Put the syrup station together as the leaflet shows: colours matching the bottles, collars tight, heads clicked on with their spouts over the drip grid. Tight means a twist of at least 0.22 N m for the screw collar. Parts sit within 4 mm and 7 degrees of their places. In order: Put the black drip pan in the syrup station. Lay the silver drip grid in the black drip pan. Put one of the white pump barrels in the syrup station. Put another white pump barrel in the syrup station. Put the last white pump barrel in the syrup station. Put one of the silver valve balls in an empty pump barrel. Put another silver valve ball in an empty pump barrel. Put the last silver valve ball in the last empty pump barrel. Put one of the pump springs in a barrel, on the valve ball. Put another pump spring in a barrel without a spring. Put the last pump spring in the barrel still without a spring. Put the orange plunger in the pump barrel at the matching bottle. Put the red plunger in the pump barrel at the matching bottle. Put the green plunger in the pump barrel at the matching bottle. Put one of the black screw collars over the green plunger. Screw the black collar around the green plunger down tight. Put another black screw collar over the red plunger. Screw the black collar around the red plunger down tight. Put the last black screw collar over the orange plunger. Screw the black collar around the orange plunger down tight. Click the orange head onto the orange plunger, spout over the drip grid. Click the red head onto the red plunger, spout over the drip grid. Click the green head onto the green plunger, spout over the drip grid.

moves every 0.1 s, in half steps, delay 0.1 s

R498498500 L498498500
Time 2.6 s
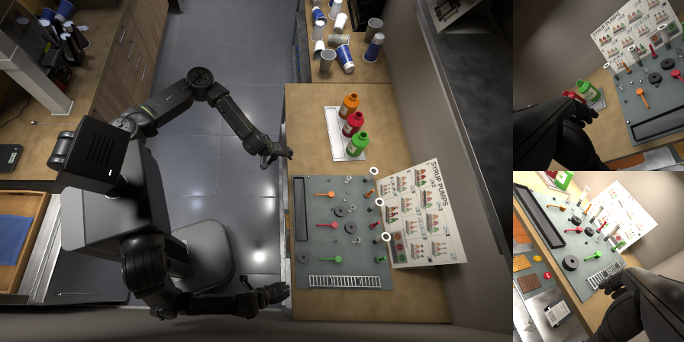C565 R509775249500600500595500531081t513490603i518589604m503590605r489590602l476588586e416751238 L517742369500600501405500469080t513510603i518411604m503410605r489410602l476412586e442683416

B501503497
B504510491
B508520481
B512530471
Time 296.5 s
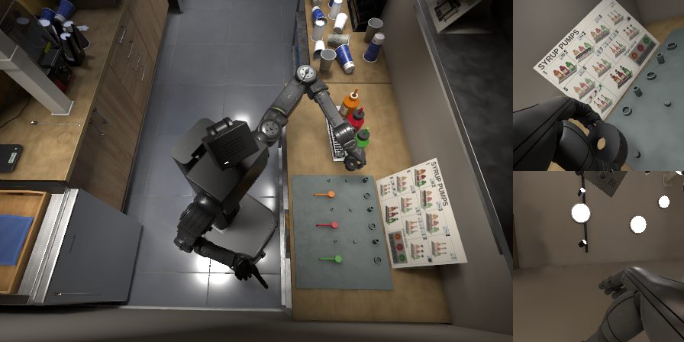C565 R496723256555443439455418535081t513490603i518589604m503590605r489590602l476588586e417793299 L602769381496600495404498529046t513492605i520433605m505433605r492465547l481465542e544718455

L520450615504450501500
L520450615504452499500
L520450615504452499500
L520450615502452500500
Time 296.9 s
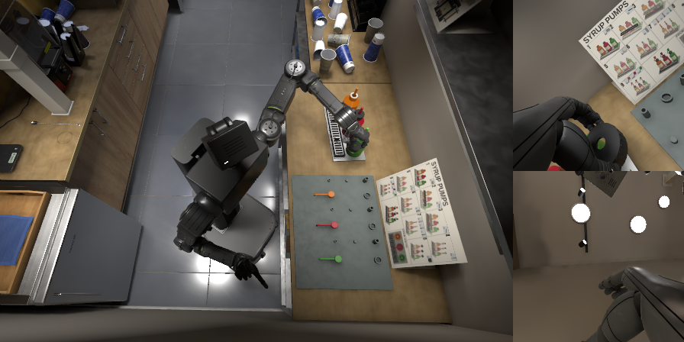C565 R496723256555443439455418535081t513490603i518589604m503590605r489590602l476588586e417793300 L605761401498600496400498500046t513492605i520433605m505433605r492465547l481465542e534715460

L520450615502450500500e463470510
L520450615502450500500e469448503
L520450615504450501500e472432498
L521448613504452499500e477424491
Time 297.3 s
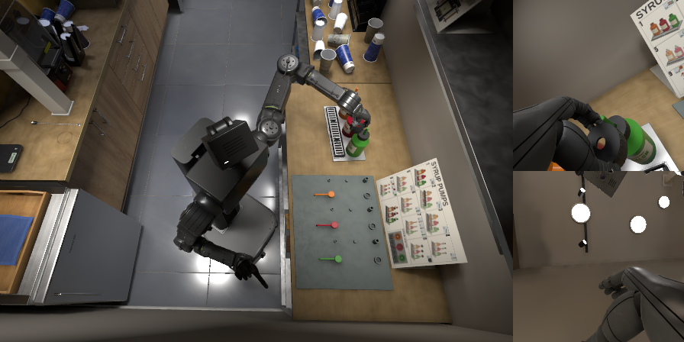C565 R496723256555443439455418535081t513490603i518589604m503590605r489590602l476588586e417793300 L609753421498600496404497471046t513492605i520433605m505433605r492465547l481465542e527711462

L521448611504452499500e485422484
L521450611504452499500e492420478
L521456611502450498500e499432477
L521466609502452498500e509446477
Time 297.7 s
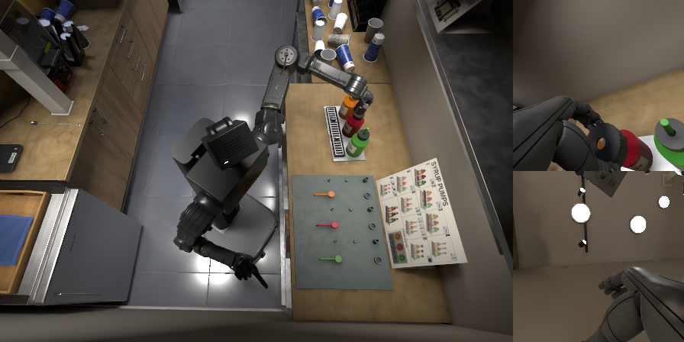C565 R496723256555443439455418535081t513490603i518589604m503590605r489590602l476588586e417793300 L613745441499600497417498445046t513492605i520433605m505433605r492465547l481465542e523698460

L520480605502452498500e517460477
L519494602504452499500e527478481
L517510600504450499500e534492485
L518524598504450499500e541496482
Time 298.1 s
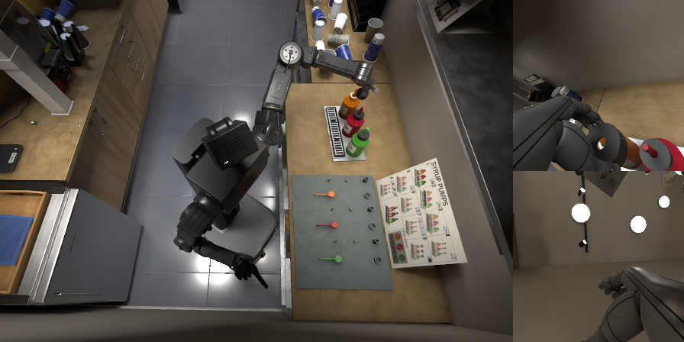C565 R496723256555443439455418535081t513490603i518589604m503590605r489590602l476588586e417793300 L616742459500600498436498423046t513492605i520433605m505433605r492465547l481465542e526690456

L517540594502452498500e548506484
L516550587502454498500
L511548572502462500500
L507542553504472501500
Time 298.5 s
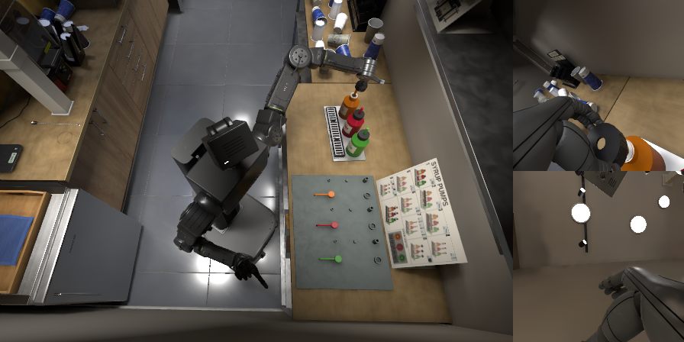C565 R496723256555443439455418535081t513490603i518589604m503590605r489590602l476588586e417793300 L620749475501600498460499408046t513492605i520433605m505433605r492465547l481465542e533691454

L502526529
L498514510502494498500
L498502502
hold
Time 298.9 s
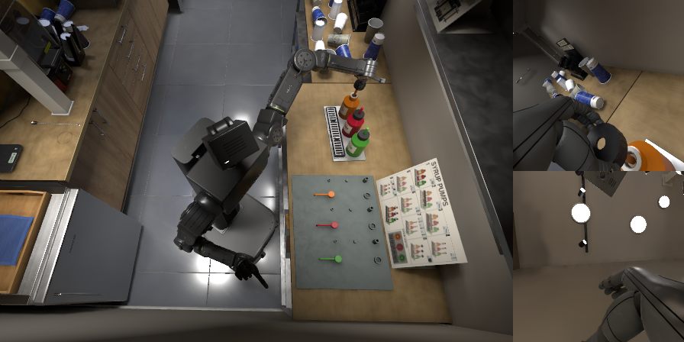C565 R496723256555443439455418535081t513490603i518589604m503590605r489590602l476588586e417793300 L620753480500600500469500405046t513492605i520433605m505433605r492465547l481465542e537694453

L498498500
hold
L494504499495500493500t500479497i499511498r500499500
L490508498493500486500
L490516498493498486500
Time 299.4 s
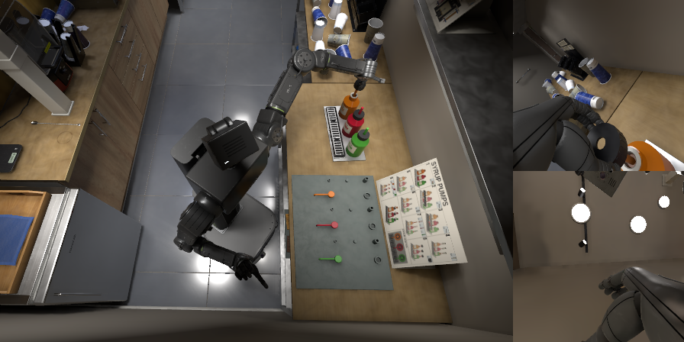C565 R496723256555443439455418535081t513490603i518589604m503590605r489590602l476588586e417793300 L620754480501600499469500405046t513492605i520433605m505433605r492464547l481465542e537695453

L492522498
L496532499498500498500
L500542500
L498554500
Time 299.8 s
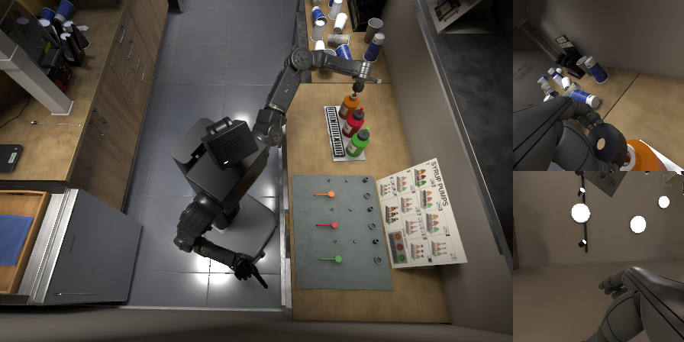C565 R495723256555443439455418535081t513490603i518589604m503590605r489590602l476588586e417793300 L620757480508600496470499405046t512492605i520434605m505433606r492464547l481465542e535695455

L498562500t502479497
L496560499
L498552500500500502500
L498532498504500509500
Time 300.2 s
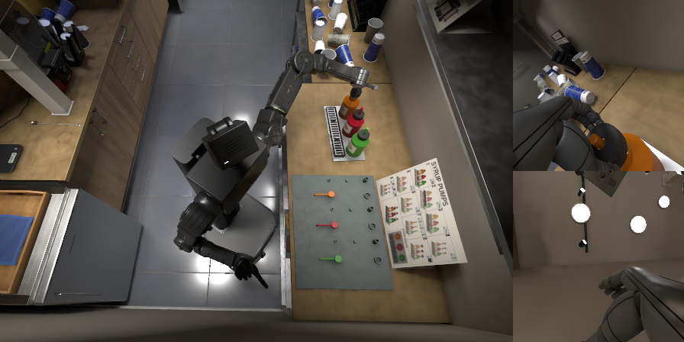C565 R496723256555443439455418535081t513490603i518589604m503590605r489590602l476588586e417793300 L620768480507600496469499405046t512492605i520433605m505433606r492464547l481465542e537698455

L498516498507506514500
L499502496508544512500
L497500495505586507500
L497500497502616502500
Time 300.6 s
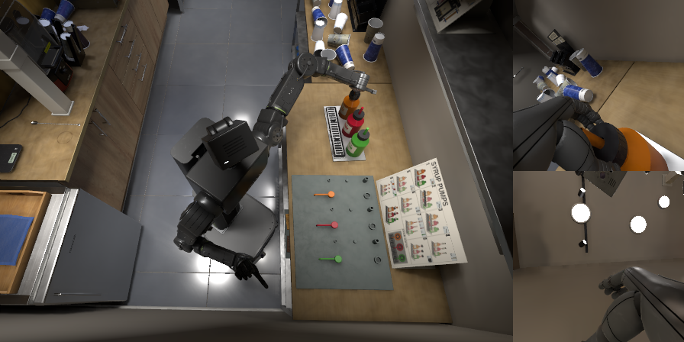C565 R496723256555443439455418535081t513490603i518589604m503590605r489590602l476588586e417793300 L620772480501600499463499407046t513491605i520433605m505433606r492464547l481465542e539700454

L494500499502622500500
L496500501502614500500
L496500501502606498500t501481497m501512497
L495500503500602500500
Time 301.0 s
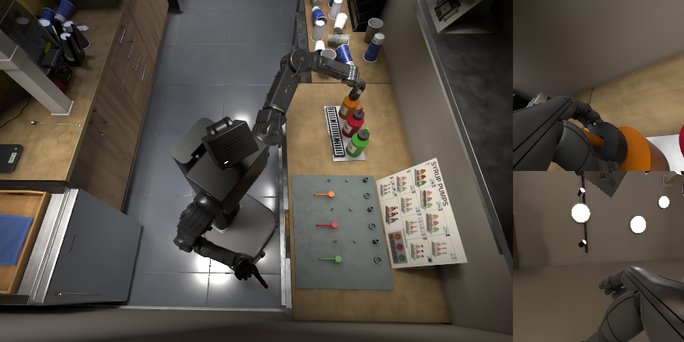C565 R495723256555443439455418535081t513490603i518589604m503590605r489590602l476588586e417793300 L620772480499600499413499451046t513491605i520432605m505432606r492464547l481465542e531699458

L495502503500606500500
L495502503500614502500
L496502501500618500500
L496502499498588498500
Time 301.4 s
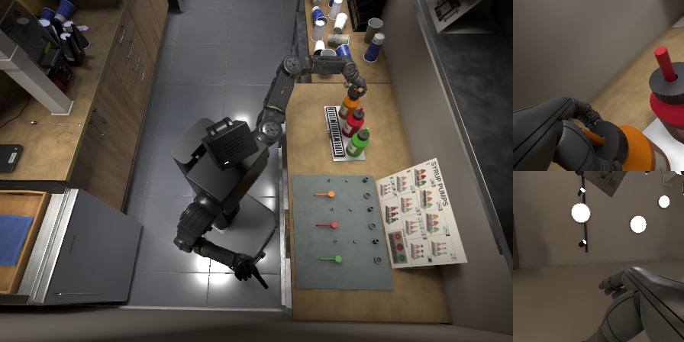C565 R495723255555443439455418535081t513490603i518589604m503590605r489590602l476588586e417793299 L620772480498600500401498511046t515490605i521432605m506432605r492464547l481465542e529713462

L496500499498548498500
hold
Lt498481497
hold
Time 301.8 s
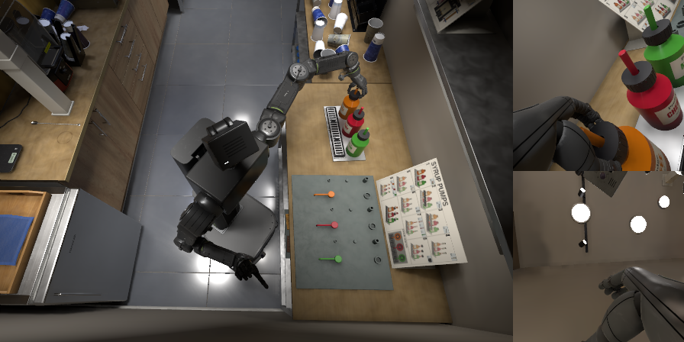C565 R496723256555443439455418535081t513490603i518589604m503590605r489590602l476588586e417793300 L620772480500600500412500548046t515491604i521432605m506432605r492464547l481465542e536719459

Lt498485498i498509499m500509498
L494500501t500495500i499503500m500503500
L492500500500494500500t501500500i500499500m500499500
L491500502502454500500t501501500m500499500
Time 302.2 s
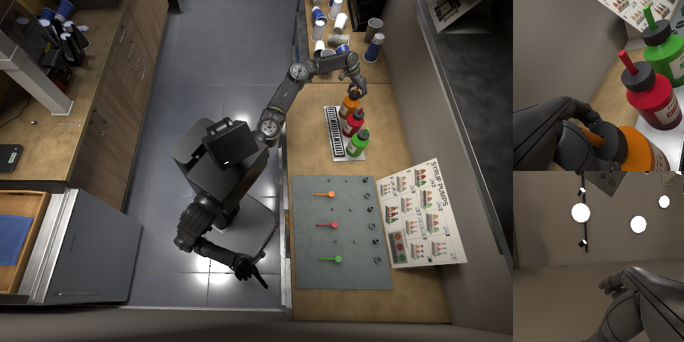C565 R496723255555443439455418535081t513490603i518589604m503590605r489590602l476588586e417793300 L620772480500600500412500548047t514491604i520432605m506431605r492464547l481465542e536719459

L493500503502412500500t501502500i500499500m500499500
L494496501500384498500t500503500i500498500m500499500
L495490497499380496500t500506500i500496500m500496500r500501501l500500501
L497492493499384496500t499510500i499490500m499490499l500501503
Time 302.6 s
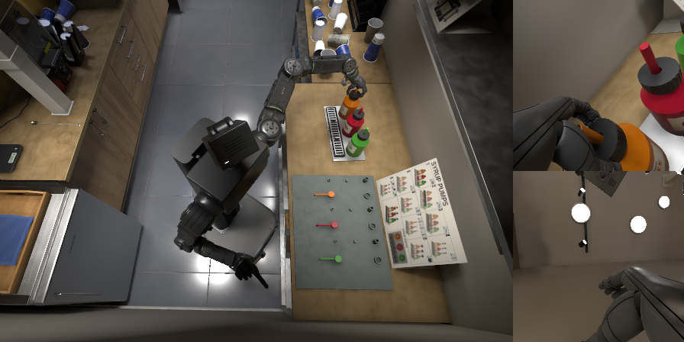C565 R496723256555443439455418535081t513490603i518589604m503590605r489590602l476588586e417793300 L619772481498600500400498509052t515493604i521428605m506428606r492464547l481465542e528713462

L500494492499386496500t499512500i498487500m499486499r500502505l501502504
L502498490500386498500i499491500m499491500r500501504l500501503
L504498493500376498500t499504500i500498500l500500502
L497498495501382496500m500501500r500500502l500500501
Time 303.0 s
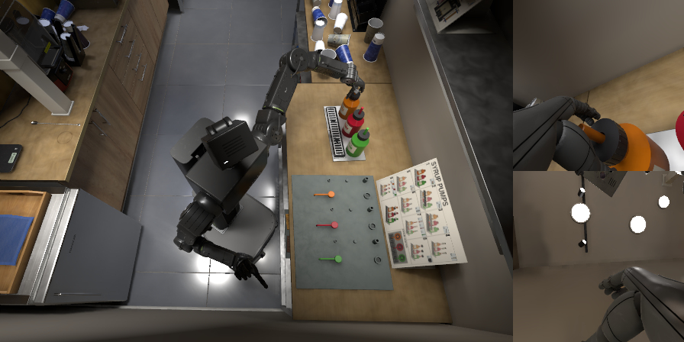C565 R495723256555443439455418535081t513490603i518589604m503590605r489590602l476588586e417793300 L619772480498600499418498443078t514505605i520414605m505415605r492466551l482467546e532696456

L477498493503416497500l501500501
L463496490502472498500r500500502l501500501
L465496490500542500500l500500501
L479496493500592502500r500500502l500500501
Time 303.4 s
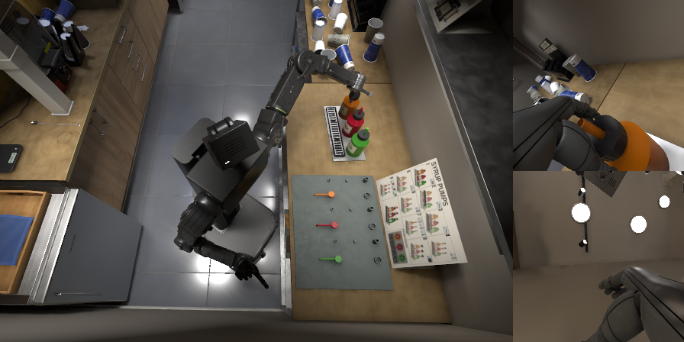C565 R496723256555443439455418535081t513490603i518589604m503590605r489590602l476588586e417793300 L617772479500600500457500410078t513506605i520416605m505416605r492466553l482467547e538694453

L488498497500612502500l500500501
L494496499500612500500i501505501l500500501
L496496499500606498500i501509503r500500501l500500501
L497496497500606498500i501512504
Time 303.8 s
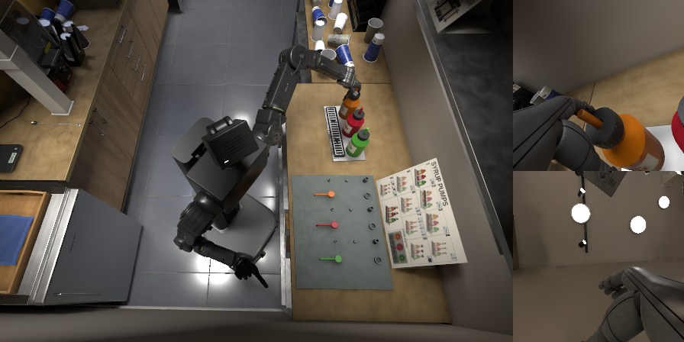C565 R496723256555443439455418535081t513490603i518589604m503590605r489590602l476588586e417793299 L614772479498600500415498447080t513506605i519408603m505413605r492466555l482467549e529692456

L495498497500610500500i501513504m501505501l501501501
L493500494498622500500i501513504m501506501
L497500497498624500500i500513503m501508501
L514500501497594497500i499512502m500509501
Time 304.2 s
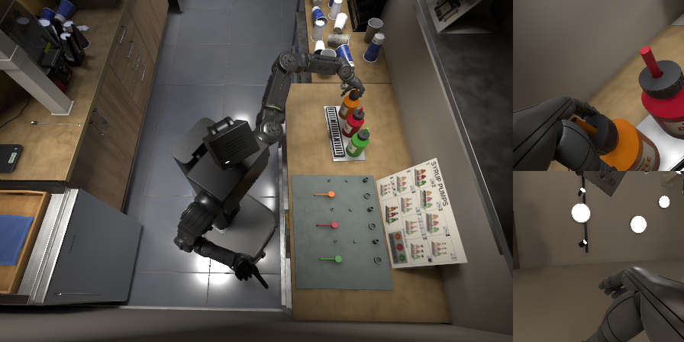C565 R496723255555443439455418535081t513490603i518589604m503590605r489590602l476588586e417793299 L615772479498600501400498509080t513506605i521412605m505410605r492466555l482467550e523710463

L531500509498544498500m500510501
L531500509500472500500
L517498506502414500500i499500500m500502500
L502494500500384500500i500496500m500497500
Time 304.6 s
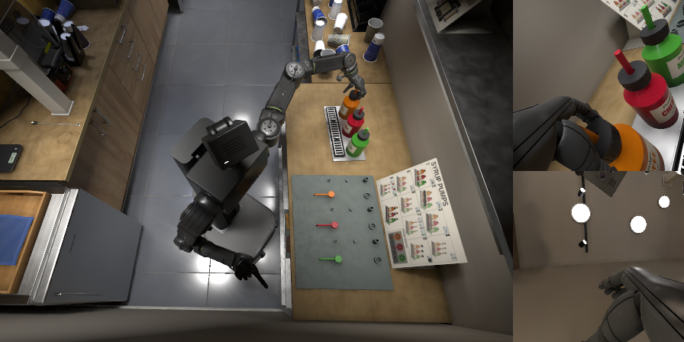C565 R496723256555443439455418535081t513490603i518589604m503590605r489590602l476588586e417793299 L618772480499600500409499542071t513506605i520424607m506420606r492466555l483468550e532719461

L497490495501380496500i500493499m500496500
L500490492499384494500i500494499
L504496489499386496500i500496499
L506498491499384496500
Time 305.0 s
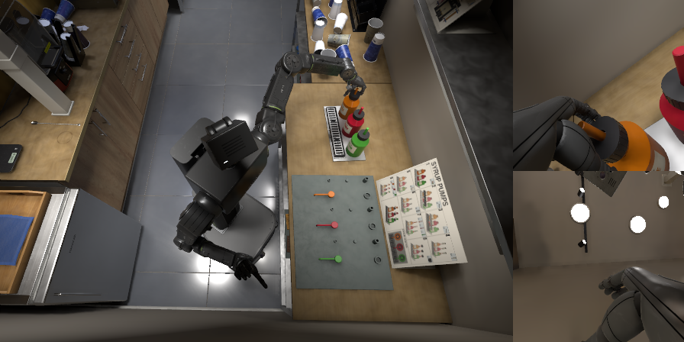C565 R495723256555443439455418535081t513490603i518589604m503590605r489590602l476588586e417793300 L618772481498600500403498474076t513506605i520418606m506417606r492466555l483468550e527704460

L504500493500376498500
L495498495503382497500
L475496491502418498500
L464496488502472498500
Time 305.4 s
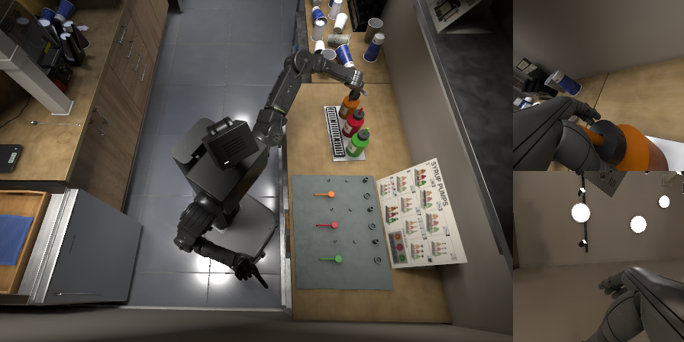C565 R496723256555443439455418535081t513490603i518589604m503590605r489590602l476588586e417793300 L619772480499600499444499417077t513506605i520416605m506416606r492466555l483468550e536697455

L465496490500542500500
L479498493500592500500
L488498497498612502500
L495498497500610500500
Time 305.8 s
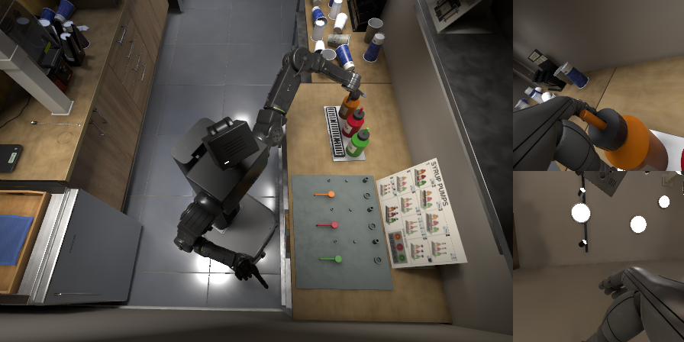C565 R496723256555443439455418535081t513490603i518589604m503590605r489590602l476588586e417793300 L614772479499600500438500422079t513506605i519412604m506416606r492466555l483468550e532693455

L497496497500606500500i501508503m500501500
L497496497500606498500i502511503
L495498497500612500500i501513504m500505500
L493500496498622500500i501514504m501507501
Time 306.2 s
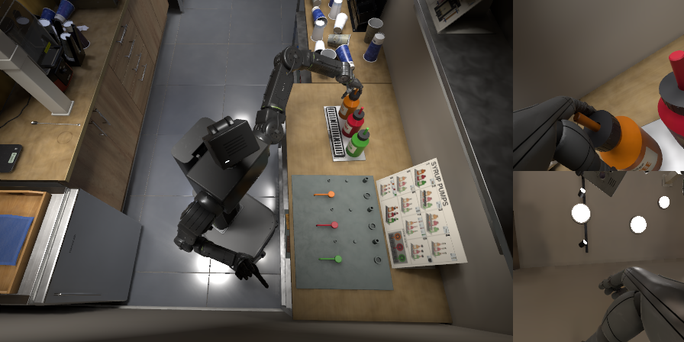C565 R496723256555443439455418535081t513490603i518589604m503590605r489590602l476588586e417793299 L614772479498600500403498475080t513506605i520408603m505411605r492466555l483468550e524700461

L497500497498624500500i500513503m500508501
L514500501497594497500i500512502m500510501
L531500507498544498500m500510501
L531500509500472500500m500508500
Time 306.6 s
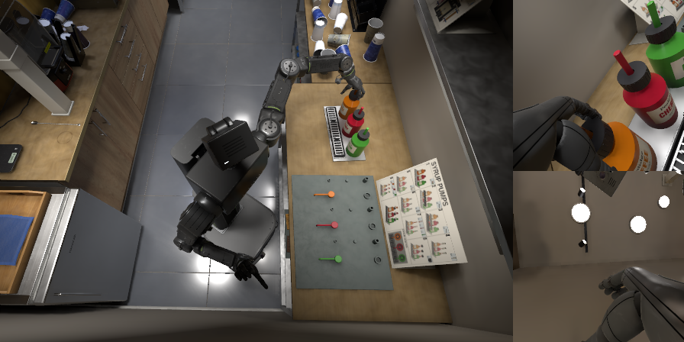C565 R495723255555443439455418535081t513490603i518589604m503590605r489590602l476588586e417793299 L615772479499600500409499541076t513506605i521420606m505414605r492466555l483468550e528718462

L517498506502414500500i499499500m500502500
L504494501500384498500i499495500m500497500
L497490495501380496500i499493499m500495500
L500490492499384494500i500495499
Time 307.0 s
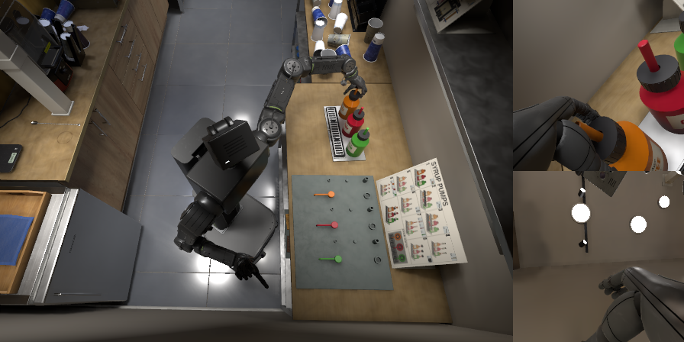C565 R496723256555443439455418535081t513490603i518589604m503590605r489590602l476588586e417793300 L619773481497600500400497509073t513506605i520421606m505420605r492466555l483468550e528714462

L503496488499386496500i500497499
L504498491499384496500
L504500493500376498500
L497498497502382498500
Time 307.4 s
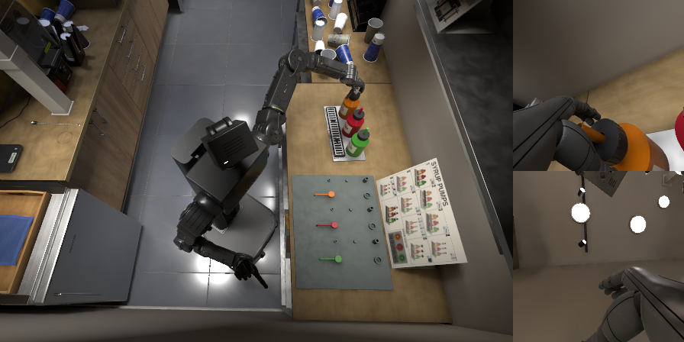C565 R495723256555443439455418535081t513490603i518589604m503590605r489590602l476588586e417793300 L619772480498600499418498443077t513506605i520416605m505416605r492466555l483468550e531698457

L477496493502418498500
L462496488500472498500
L466496488500542500500
L479496493500592500500
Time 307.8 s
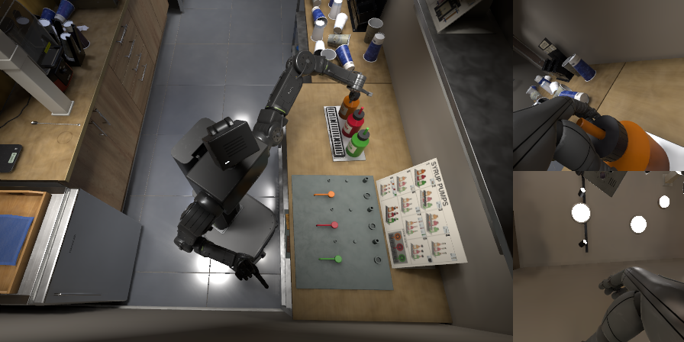C565 R496723256555443439455418535081t513490603i518589604m503590605r489590602l476588586e417793300 L617773479500600500457500410077t513506605i520416605m505416605r492466555l483468550e536697455

L491498496500614502500
L495498497500614500500
L497498497500608498500i502508503
L497498497500606498500i502511504
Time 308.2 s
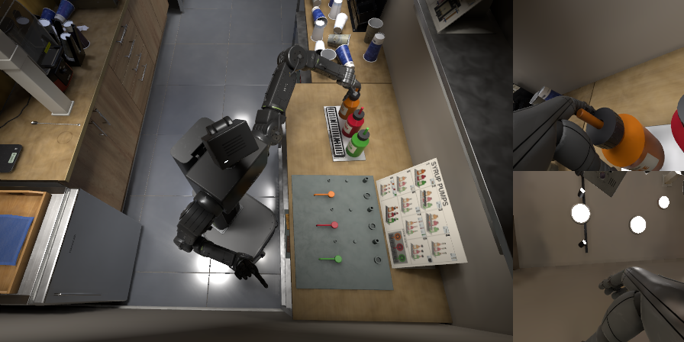C565 R496723256555443439455418535081t513490603i518589604m503590605r489590602l476588586e417793299 L614772479498600500415498447080t513506605i519408603m505413605r492466555l483468550e528694457

L495498497500608500500i502513504m501506501
L493500496498620502500i501514504m501507501
L493500496498624500500i500514503m501509501
L495500495497594497500i498512502m501510501
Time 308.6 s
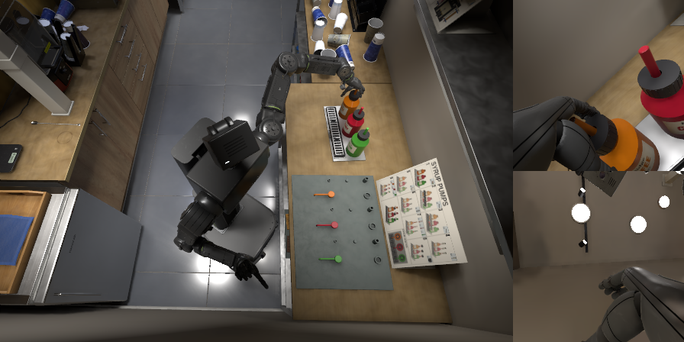C565 R496723255555443439455418535081t513490603i518589604m503590605r489590602l476588586e417793299 L615772479498600501400498509080t513506605i522413605m505410605r492466555l483468550e522711463

Lm501511501
Li498502500
Li499499500m500508500
L496496499i499497500
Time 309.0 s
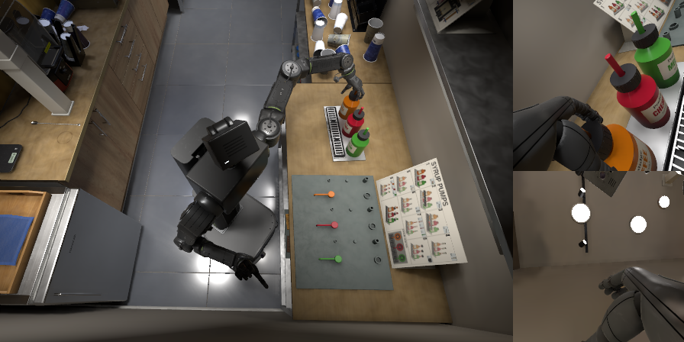C565 R496723256555443439455418535081t513490603i518589604m503590605r489590602l476588586e417793299 L614773478500600500412500548074t513506605i520424607m506415605r492466555l483468550e528719462

Li500496499
Li500495499
Li500495499r499501500
L498496502500500500500
